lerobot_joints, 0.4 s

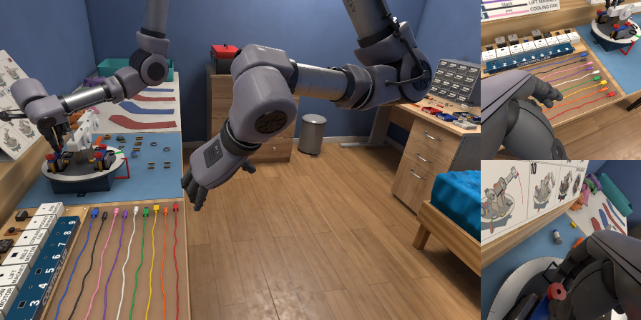R joints 3 6 74 -28 -96 109, 351 -422 139, -10 2 -100, -34 -94 2, 16, tips 12 30 124, 22 62 125, 5 62 125, -12 43 56, -28 40 51. L joints -35 26 138 51 -86 0, 180 211 269, -53 -26 -81, -77 55 32, 96, tips 15 12 123, 26 -105 124, 5 -106 125, -16 -106 122, -40 -102 103. Torso joints 772. Base. Camera 493 598 568, -60 -65 -46, -75 66 5
{"right_j1.pos": 3.4, "right_j2.pos": 6.0, "right_j3.pos": 74.5, "right_j4.pos": -28.2, "right_j5.pos": -95.7, "right_j6.pos": 108.7, "right_grip.pos": 17, "right_thumb_x.pos": 11.6, "right_thumb_y.pos": 30.3, "right_thumb_z.pos": 124.0, "right_index_x.pos": 21.8, "right_index_y.pos": 62.0, "right_index_z.pos": 125.2, "right_middle_x.pos": 5.0, "right_middle_y.pos": 61.5, "right_middle_z.pos": 124.6, "right_ring_x.pos": -11.8, "right_ring_y.pos": 43.1, "right_ring_z.pos": 55.7, "right_little_x.pos": -27.7, "right_little_y.pos": 40.1, "right_little_z.pos": 51.2, "left_j1.pos": -34.6, "left_j2.pos": 25.6, "left_j3.pos": 137.7, "left_j4.pos": 51.1, "left_j5.pos": -85.9, "left_j6.pos": -0.1, "left_grip.pos": 100, "left_thumb_x.pos": 15.0, "left_thumb_y.pos": 12.0, "left_thumb_z.pos": 123.1, "left_index_x.pos": 25.9, "left_index_y.pos": -105.4, "left_index_z.pos": 124.4, "left_middle_x.pos": 5.0, "left_middle_y.pos": -106.2, "left_middle_z.pos": 125.3, "left_ring_x.pos": -16.1, "left_ring_y.pos": -106.3, "left_ring_z.pos": 121.7, "left_little_x.pos": -39.7, "left_little_y.pos": -102.0, "left_little_z.pos": 103.2, "t1.pos": 771.6, "forward.pos": 0.0, "left.pos": 0.0, "turn_left.pos": 0.0}

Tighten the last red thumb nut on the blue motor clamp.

{"right_j1.pos": 14.0, "right_j2.pos": 7.6, "right_j3.pos": 60.9, "right_j4.pos": -17.7, "right_j5.pos": -109.1, "right_j6.pos": 133.9, "right_grip.pos": 19, "right_thumb_x.pos": 12.5, "right_thumb_y.pos": 29.3, "right_thumb_z.pos": 123.9, "right_index_x.pos": 21.8, "right_index_y.pos": 63.0, "right_index_z.pos": 125.2, "right_middle_x.pos": 5.0, "right_middle_y.pos": 62.5, "right_middle_z.pos": 124.2, "right_ring_x.pos": -11.7, "right_ring_y.pos": 43.2, "right_ring_z.pos": 55.8, "right_little_x.pos": -27.5, "right_little_y.pos": 40.1, "right_little_z.pos": 51.1, "left_j1.pos": -34.7, "left_j2.pos": 25.9, "left_j3.pos": 137.8, "left_j4.pos": 51.3, "left_j5.pos": -85.7, "left_j6.pos": 0.1, "left_grip.pos": 100, "left_thumb_x.pos": 15.0, "left_thumb_y.pos": 11.9, "left_thumb_z.pos": 123.1, "left_index_x.pos": 25.9, "left_index_y.pos": -105.4, "left_index_z.pos": 124.4, "left_middle_x.pos": 5.0, "left_middle_y.pos": -106.2, "left_middle_z.pos": 125.3, "left_ring_x.pos": -16.1, "left_ring_y.pos": -106.3, "left_ring_z.pos": 121.7, "left_little_x.pos": -39.7, "left_little_y.pos": -102.0, "left_little_z.pos": 103.2, "t1.pos": 771.5, "forward.pos": 0.0, "left.pos": 0.0, "turn_left.pos": 0.0}
